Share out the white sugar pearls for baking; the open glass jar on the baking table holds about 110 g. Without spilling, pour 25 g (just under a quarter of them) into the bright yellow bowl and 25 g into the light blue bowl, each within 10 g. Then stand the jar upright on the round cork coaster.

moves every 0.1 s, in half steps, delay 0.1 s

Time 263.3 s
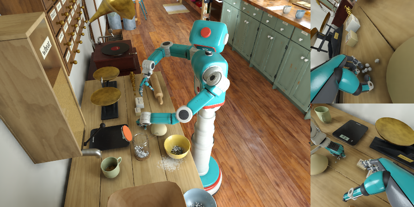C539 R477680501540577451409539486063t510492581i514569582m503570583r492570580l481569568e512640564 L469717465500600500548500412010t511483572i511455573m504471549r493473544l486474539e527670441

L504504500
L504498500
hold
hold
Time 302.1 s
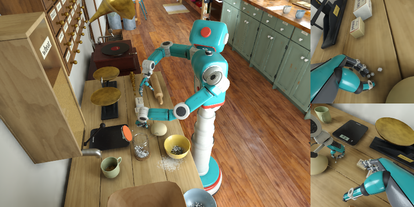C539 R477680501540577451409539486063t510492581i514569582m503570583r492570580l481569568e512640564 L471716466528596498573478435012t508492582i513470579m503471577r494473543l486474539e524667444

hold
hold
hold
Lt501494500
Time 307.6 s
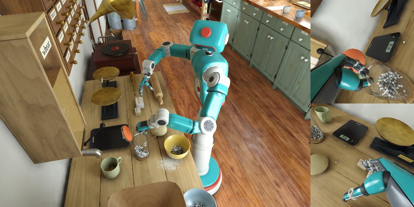C539 R477680501540578451409539486063t510492581i514569582m503570583r492570580l481569568e512640564 L471678420480598504596521481005t509485582i513470579m503470577r494473543l486474539e546665414

Lt499506500
hold
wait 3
Lt500501500
hold
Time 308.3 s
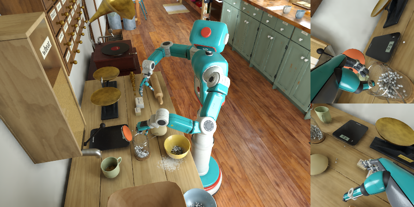C539 R477679501540578451409539486063t510492581i514569582m503570583r492570580l481569568e512640564 L471678419480598504596521481012t508492582i513470579m503470577r494473543l486474539e546665414

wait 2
L500488526
L499476553501500497500
L501478578502498489500
L503488593506498480500
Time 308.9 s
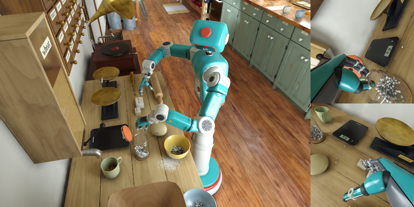C539 R477679501540578451409539486063t510492581i514569582m503570583r492570580l481569568e512640564 L471675426482598504596519482012t508492582i513470579m503470577r494473543l486474539e544665415

L503516596507498474500
L502542592506498472500
L503564582506498472500
L503576572507498474500
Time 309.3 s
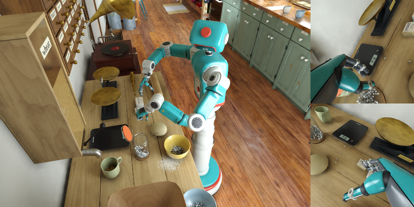C539 R477680501540578451409539486063t510492581i514569582m503570583r492570580l481569568e512640564 L472680446500600508599501484012t508492582i513470579m503470577r494473543l486474539e536667422

L502582565507498474500
L501584561507498474500
L501582557506498477500
L501578549504498483500
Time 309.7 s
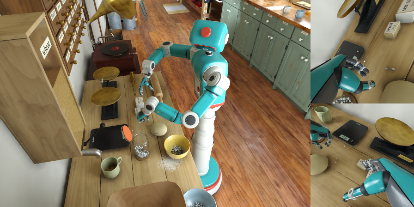C539 R477680501540578451409539486063t510492581i514569582m503570583r492570580l481569568e512640564 L472698460519597513597483485012t508492582i513470579m503470577r494473543l486474539e533671432

L502566537
L504556521501500497500
L503542508
L503528501
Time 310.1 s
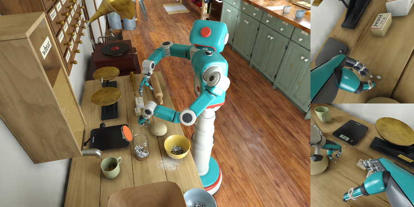C539 R477680501540577451409539486063t510492581i514569582m503570583r492570580l481569568e512640564 L472712467525596514596477485012t508492582i513470579m503470577r494473543l486474539e531674440

L503516498
L502510499
L502506499
hold
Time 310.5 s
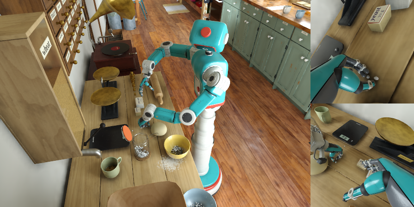C539 R477680501540577451409539486063t510492581i514569582m503570583r492570580l481569568e512640564 L472715467525596514596477485012t508492582i513470579m503470577r494473543l486474539e532675441

L504500500
hold
hold
hold
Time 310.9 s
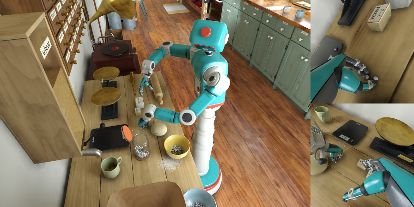C539 R477680501540577451409539486063t510492581i514569582m503570583r492570580l481569568e512640564 L472716467525596514596477485012t508492582i513470579m503470577r494473543l486474539e532675441

hold
hold
L502498496
L504498495
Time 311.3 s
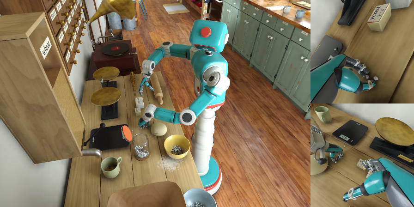C539 R477680501540577451409539486063t510492581i514569582m503570583r492570580l481569568e512640564 L472716467525596514596477485012t508492582i513470579m503470577r494473543l486474539e532675441

hold
hold
hold
hold
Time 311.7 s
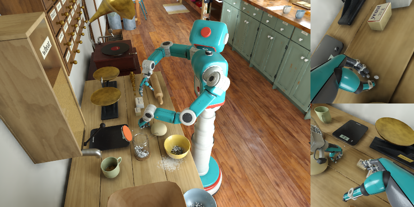C539 R477680501540577451409539486063t510492581i514569582m503570583r492570580l481569568e512640564 L472716466525596514596477485012t508492582i513470579m503470577r494473543l486474539e532675441

hold
Lt501493500
hold
hold
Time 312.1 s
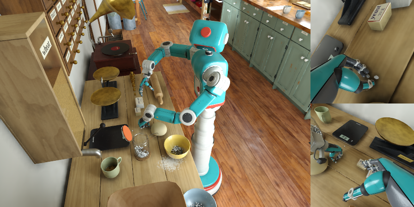C539 R477680501540577451409539486063t510492581i514569582m503570583r492570580l481569568e512640564 L472716466525596514596477485009t508489582i513470579m503470577r494473543l486474539e532675441

hold
Lt501497500
hold
hold
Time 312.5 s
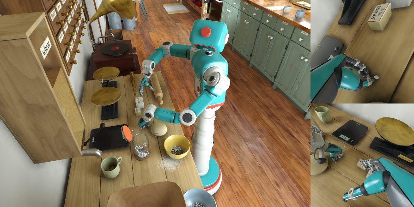C539 R477680501540577451409539486063t510492581i514569582m503570583r492570580l481569568e512640564 L472716466525596514596477485005t509485583i513470579m503470577r494473543l486474539e532675441

Lt502498500
Lt502499500
L503498501t502500500
Lt502501500
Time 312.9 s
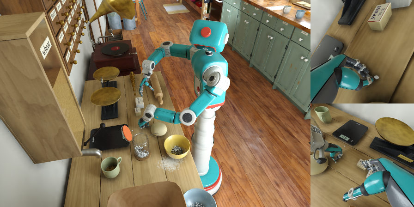C539 R477680501540577451409539486063t510492581i514569582m503570583r492570580l481569568e512640564 L472716466525596514596477485005t510485583i513470579m503470577r494473543l486474539e532675441

Lt500501500
Lt498500500
hold
L503496498
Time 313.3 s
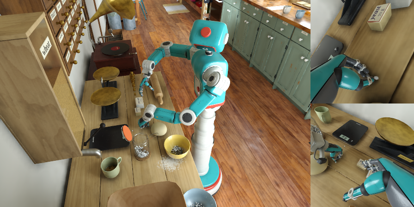C539 R477680501540577451409539486063t510492581i514569582m503570583r492570580l481569568e512640564 L472716466525596514596477485006t510486583i513470579m503470577r494473543l486474539e532675441

L503494498
L504490500
L503486501
L503482501
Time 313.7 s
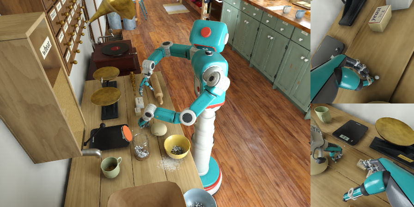C539 R477680501540577451409539486063t510492581i514569582m503570583r492570580l481569568e512640564 L472714466525596514596478485005t509485583i513470579m503470577r494473543l486474539e532675441

L503482498
L503488498
hold
hold
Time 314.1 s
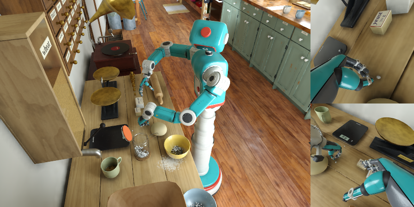C539 R477680501540577451409539486063t510492581i514569582m503570583r492570580l481569568e512640564 L472712466525596514596477485005t509485583i513470579m503470577r494473543l486474539e532674440

hold
L504488500
L503476498
L503456491
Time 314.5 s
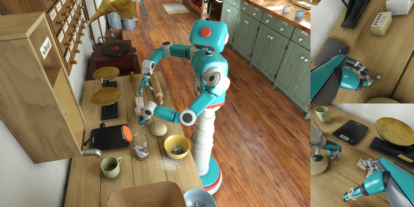C539 R477680501540577451409539486063t510492581i514569582m503570583r492570580l481569568e512640564 L472710466525596514596478485005t509485583i513470579m503470577r494473543l486474539e532674440

L504440483499500503500
L503424465498500511500
L501416447497502521500
L501414435495502525500
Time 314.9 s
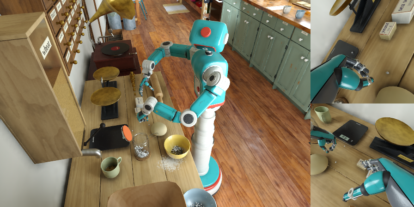C539 R477680501540577451409539486063t510492581i514569582m503570583r492570580l481569568e512640564 L472697461519597513597483485005t509485583i513470579m503470577r494473543l486474539e531672436

L501416432493502526500
L501420428493502526500
L502428422495502525500
L503444412495502525500
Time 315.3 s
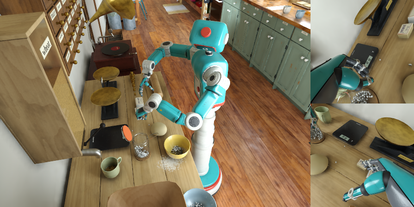C539 R477680501540577451409539486063t510492581i514569582m503570583r492570580l481569568e512640564 L471680446501600509599501484005t509485583i513470579m503470577r494473543l486474539e534668426

L505464404493502526500
L507488407494502523500
L509508418496502519500
L509520440496502512500
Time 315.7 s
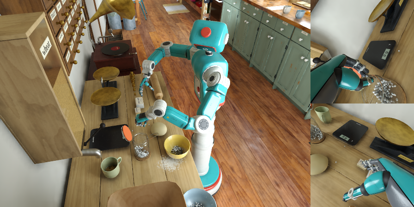C539 R477679501540578451409539486063t510492581i514569582m503570583r492570580l481569568e512640564 L471675427484599505597517482005t509485583i513470579m503470577r494473543l486474539e541665417

L509520459497500507500
L506512480
hold
hold
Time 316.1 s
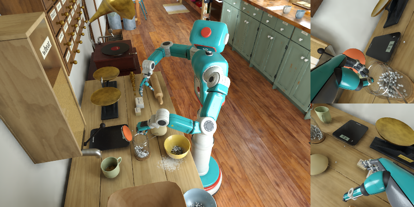C539 R477679501540578451409539486063t510492581i514569582m503570583r492570580l481569568e512640564 L472678419479598504596521482005t509485583i513470579m503470577r494473543l486474539e546665414

hold
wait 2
L502500503
L503500505
hold
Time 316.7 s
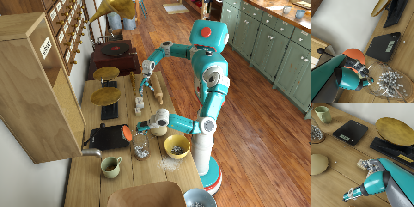C539 R477679501540578451409539486063t510492581i514569582m503570583r492570580l481569568e512640564 L471678419479598504596521482005t509485583i513470579m503470577r494473543l486474539e546665414

hold
L503498501
hold
Lt499506500
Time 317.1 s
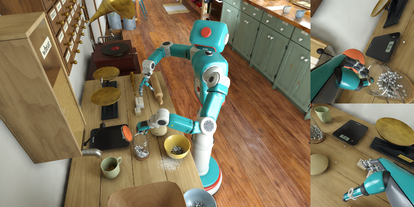C539 R477679501540578451409539486063t510492581i514569582m503570583r492570580l481569568e512640564 L472678420480598504596521482005t509485583i513470579m503470577r494473543l486474539e546665414

hold
hold
hold
Lt499502500
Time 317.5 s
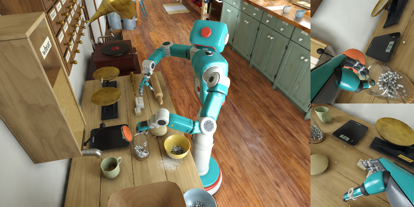C539 R477679501540578451409539486063t510492581i514569582m503570583r492570580l481569568e512640564 L471678420480598504596521482011t509490583i513470579m503470577r494473543l486474539e546665414

hold
hold
hold
hold
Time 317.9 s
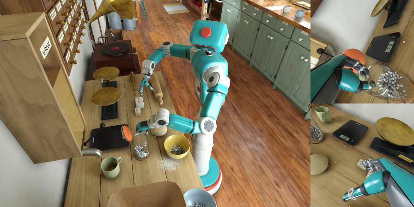C539 R477680501540578451409539486063t510492581i514569582m503570583r492570580l481569568e512640564 L471678420480598504596521482012t508492583i513470579m503470577r494473543l486474539e546665414

hold
L500486526
L500476555501500497500
L506478582504496488500
